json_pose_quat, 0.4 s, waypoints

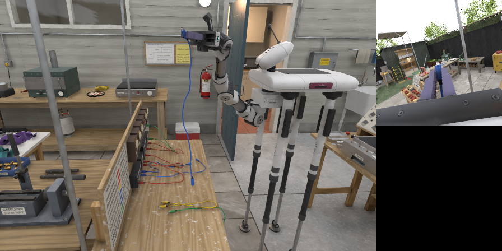R 735 543 880, 72 68 13, 69 -72 -3, 13. Base. Camera 806 1383 889, -9 -92 -37, -100 9 1
{"arm": {"position": [0.735, 0.543, 0.880], "rotation": [0.288, -0.616, -0.236, -0.695], "gripper": 0.013}, "base": [0.000, 0.000, 0.000]}

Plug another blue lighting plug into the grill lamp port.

{"arm": {"position": [0.734, 0.552, 0.879], "rotation": [0.295, -0.612, -0.240, -0.694], "gripper": 0.000}}
